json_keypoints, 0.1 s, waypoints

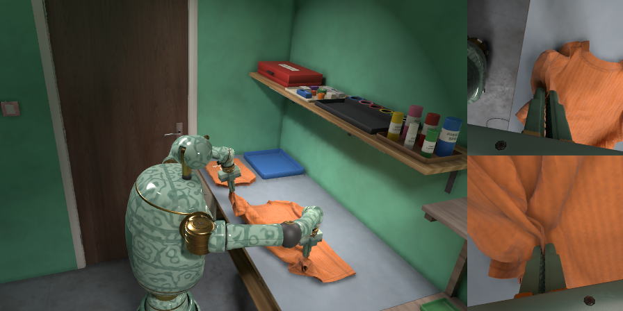R 611 -129 53, 0 0 -100, 100 1 0, 3. L 414 326 166, 21 0 -98, 98 1 21, 4. Base. Camera -181 -1191 1107, 33 85 -42, 94 -34 5
{"right": {"points": [611.0, -128.8, 172.8, 599.3, -129.5, 52.8, 622.7, -129.3, 52.8]}, "left": {"points": [388.2, 325.8, 282.9, 425.3, 325.8, 168.1, 401.9, 325.6, 163.1]}, "base": [0.0, 0.0, 0.000]}

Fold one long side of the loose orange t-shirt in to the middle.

{"right": {"points": [620.0, -125.4, 156.2, 607.4, -125.2, 36.2, 632.4, -124.9, 36.2]}, "left": {"points": [388.2, 326.0, 282.4, 425.9, 326.0, 167.8, 401.2, 325.8, 162.4]}, "base": [0.3, 0.0, 0.000]}
